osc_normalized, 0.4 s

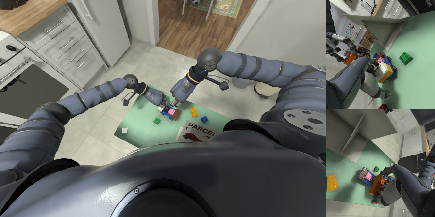R 339 -147 179, 33 1 -94, -61 76 -20, 57, tips 16 11 124, 24 83 125, 6 83 125, -10 43 56, -22 42 51. L 377 -58 61, 6 -37 -93, 74 64 -21, 52, tips 15 -1 124, 15 -92 125, 6 -44 74, -10 -40 66, -21 -39 60. Base. Head -13 67. Camera 105 -12 656, 38 -8 -92, -22 -98 0

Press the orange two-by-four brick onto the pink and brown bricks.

[-0.159, 0.124, -0.401, 0.296, 0.065, 0.164, 0.12, 0.000, 0.019, -0.006, -0.005, -0.012, -0.005, -0.004, -0.011, 0.001, 0.000, 0.000, 0.000, 0.000, 0.000, 0.000, 0.000, 0.000, 0.000, 0.000, 0.000, 0.000, -0.02, 0.000, 0.000, 0.000, 0.000, -0.010, 0.003, 0.000, 0.000, 0.000, 0.000, 0.000, 0.000, 0.000, 0.000, 0.000, 0.000, 0.000, 0.000, 0.000, 0.000]
